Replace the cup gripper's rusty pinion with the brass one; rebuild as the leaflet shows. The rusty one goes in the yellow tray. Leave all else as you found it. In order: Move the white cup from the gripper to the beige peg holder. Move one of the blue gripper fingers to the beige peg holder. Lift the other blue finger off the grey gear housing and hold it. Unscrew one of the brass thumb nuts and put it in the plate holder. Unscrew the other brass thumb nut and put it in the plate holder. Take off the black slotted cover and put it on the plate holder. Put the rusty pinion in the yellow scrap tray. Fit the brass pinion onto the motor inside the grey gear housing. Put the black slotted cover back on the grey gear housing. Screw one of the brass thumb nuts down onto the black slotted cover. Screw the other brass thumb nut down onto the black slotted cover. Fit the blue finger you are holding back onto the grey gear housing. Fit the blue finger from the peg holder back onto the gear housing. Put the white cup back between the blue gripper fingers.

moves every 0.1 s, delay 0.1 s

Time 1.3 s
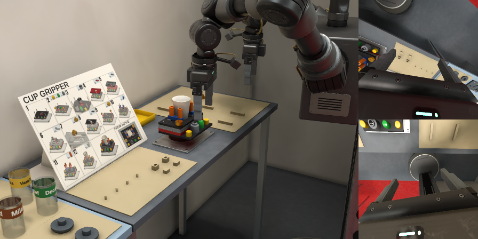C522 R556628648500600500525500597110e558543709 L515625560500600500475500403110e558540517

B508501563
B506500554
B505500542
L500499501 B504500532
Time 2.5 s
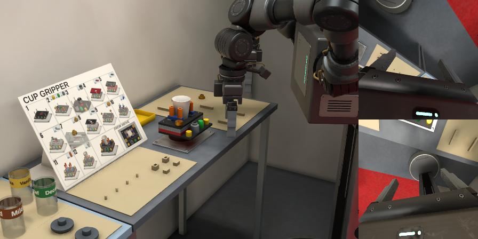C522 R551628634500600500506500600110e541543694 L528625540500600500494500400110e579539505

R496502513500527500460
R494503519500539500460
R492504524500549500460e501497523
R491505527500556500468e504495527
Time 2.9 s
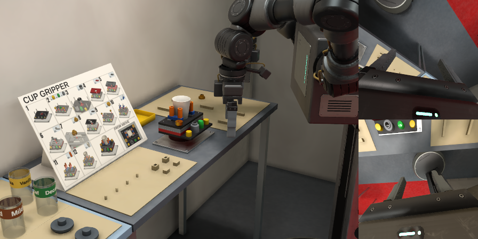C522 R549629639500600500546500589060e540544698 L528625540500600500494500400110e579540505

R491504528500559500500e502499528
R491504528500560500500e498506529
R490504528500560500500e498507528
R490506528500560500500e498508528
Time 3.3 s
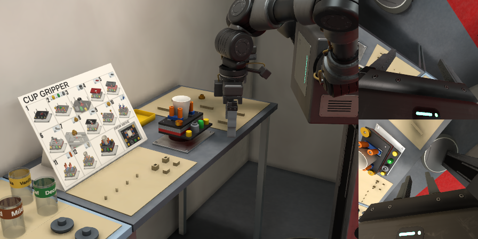C522 R545631650500600500596500528036e540544709 L528625540500600500494500400110e579540505

R490505528500560500500e500508528
R491505528500559500500e501507528
R491505528500559500500e507500526
R491505528500559500500e510495524
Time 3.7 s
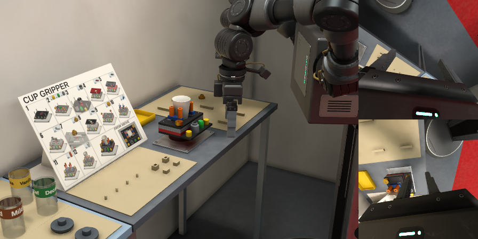C522 R541633661500600499586500449036e540547720 L528625540500600500494500400110e579540505

R491504528500560500500e510498524
R491504528500560500500e507504525
R490505528500560500500e506507525
R490505528500559500500
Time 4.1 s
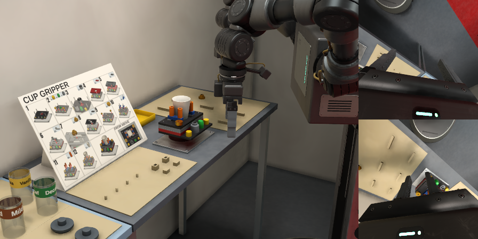C522 R538635672500600500521500402036e543547731 L528625540500600500494500400110e579540505

R491504528500560500500
R491504528501560500500e508505523
R490504528500560500500e513497519
R490505528500560500500e514497519
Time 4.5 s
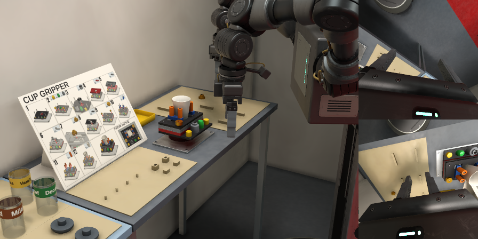C522 R534637683500600500444500417036e546550741 L528625540500600500494500400110e579540505

R491505528500560500500e511502520
R491505528500559500500e508508520
R490504528500559500500e508509520
R491505528500559500500e509508518
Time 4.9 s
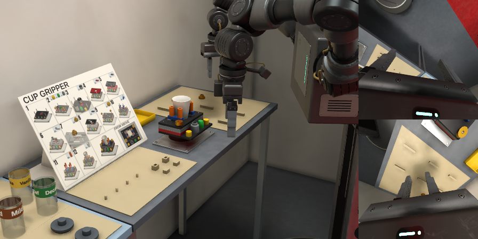C522 R530639694500600500401500485036e551551749 L528625540500600500494500400110e579539505

R491504527500559500500e513499514
R491504527500558500500e512499513
R491504526500555500500e510503514
R493504523500548500500
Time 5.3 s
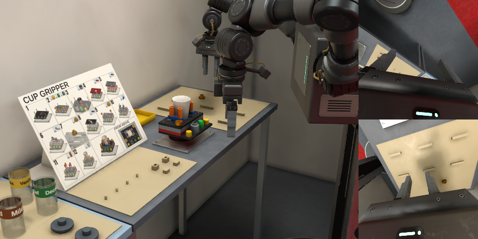C522 R526641706500600500427500568036e556553757 L528625540500600500494500400110e579539505

R495503517500536500500
R496501510500522500500
R498500504500511500500
R500500501
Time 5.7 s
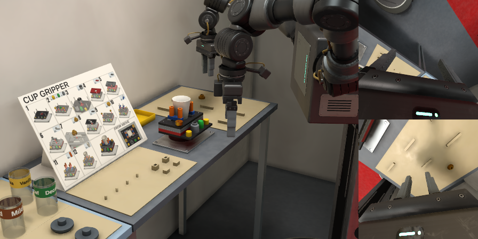C522 R524642711500600500455500589036e557555760 L528625540500600500494500400110e579539505

hold
hold
L503497492504499502500
L506496483508497504496
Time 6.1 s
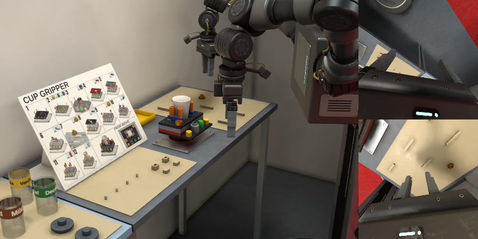C522 R524642711500600500457500590036e557555761 L528625540500600500494500400110e579539505

L510497475513496506500
L512499475515497506496e544535464
L511503480517498507500e544537469
L508505487517500507500e539540473
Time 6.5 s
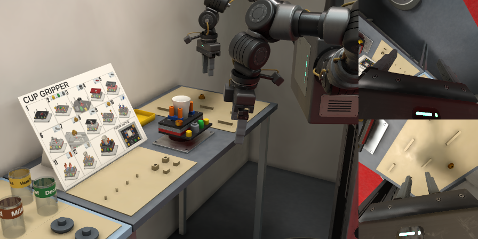C522 R524642711500600500457500590036e557555761 L532624530492598518498518402104e592551493

L504508495517502507500e527549474
L502510499516503506495e520547479
L499512504516504506500e515540485
L497511510516506507500e513532490
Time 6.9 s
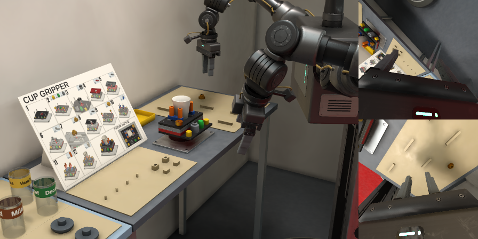C522 R524642711500600500457500590036e558555761 L534627528483590541493540409099e605569482

L494510516516507507500
L493508520515508507496
L491507523514509508500
L490505526514510508500
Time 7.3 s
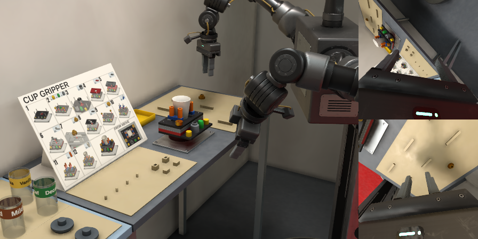C522 R524642711500600500457500590036e557555761 L531631536480575563477559422095e608583479

L489503529513511508500
L488500532512512508496
L488497535511513508500
L488495537510513508500
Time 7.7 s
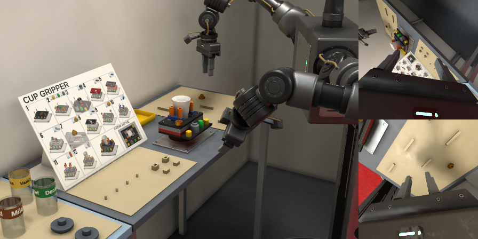C522 R524642711500600500457500590036e557555761 L527632547483563576461566436091e603589478

L489493538509514508500
L490491540509515509495
L491489542508515509500
L492488544507515509500
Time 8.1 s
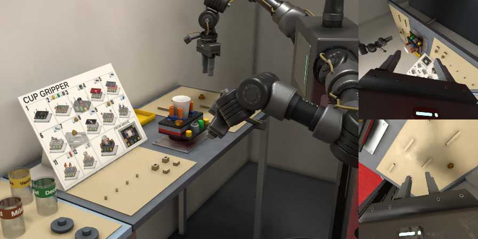C522 R524642711500600500457500590036e557555761 L522629562493551586442568455086e589606479

L492487545505515509500
L493488545504515509500
L493487546503515509500
L493488546502516509500
